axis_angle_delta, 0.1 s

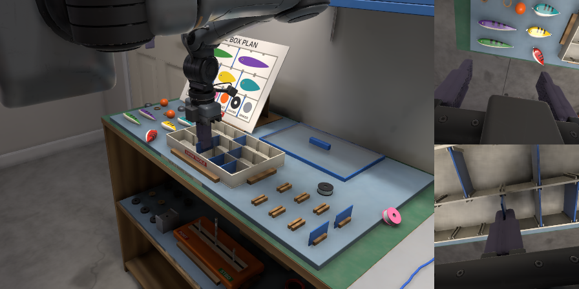R 370 12 75, 4 0 -100, 2 -100 0, 1. L 389 367 289, 0 0 -100, 0 -100 0, 94. Base. Camera -153 -692 510, 56 70 -45, 78 -62 1

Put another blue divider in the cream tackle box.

right position: 0.2 0.0 -1.2; rotation: 0.10 1.00 0.00 1.4; gripper: 0.0
left position: 0.0 0.0 0.0
base: 0.0 0.0 0.0
